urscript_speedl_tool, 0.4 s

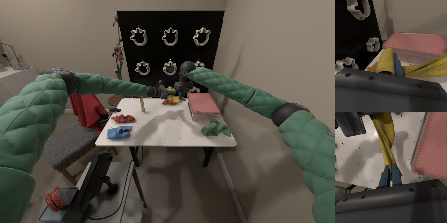R 91 419 726, -10 97 22, 91 0 42, 7. L 46 463 879, 88 23 41, 33 32 -89, 4. Base. Head 2 36. Camera 637, 0 60 80, 100 0 0

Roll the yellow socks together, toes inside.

speedl(in_tool([0.076, 0.013, -0.148, 0.00, -0.25, 0.02]), a=5) # right
rq_move(238) # right
speedl(in_tool([0.054, 0.021, -0.021, 0.06, 0.10, 0.51]), a=5) # left
rq_move(255) # left
set_base([0.000, 0.000, 0.000])
set_head([0.00, 0.00])
